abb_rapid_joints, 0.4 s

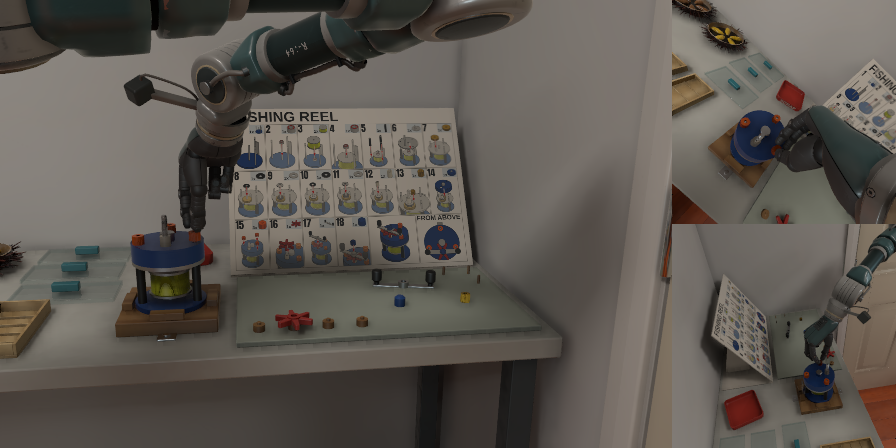R joints 110 77 -125 119 -112 40 -141, 488 -251 143, -4 9 -100, 97 25 -1, 3, tips 14 38 124, 21 57 125, 4 56 125, -10 40 66, -21 39 59. Torso joints 768. Base. Camera -369 -321 361, 96 -14 -26, -14 -99 1
MoveAbsJ [109.6,76.8,-125.1,118.8,-111.8,40.3,-141.2], vmax, fine, tool0;
g_MoveTo 3.3;
Set_thumb [13.7,38.3,124.3];
Set_index [21.4,57.4,125.5];
Set_middle [4.2,55.9,125.3];
Set_ring [-9.7,40.2,65.7];
Set_little [-21.4,39.1,59.5];
Set_torso [768.0];
Set_base [0.0,0.0,0.0];

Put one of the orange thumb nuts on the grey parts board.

MoveAbsJ [103.4,71.2,-118.5,124.7,-131.6,62.2,-99.2], vmax, fine, tool0;
g_MoveTo 16.6;
Set_thumb [14.8,30.6,124.3];
Set_index [23.6,62.6,125.6];
Set_middle [6.1,62.9,125.3];
Set_little [-21.2,39.1,59.6];
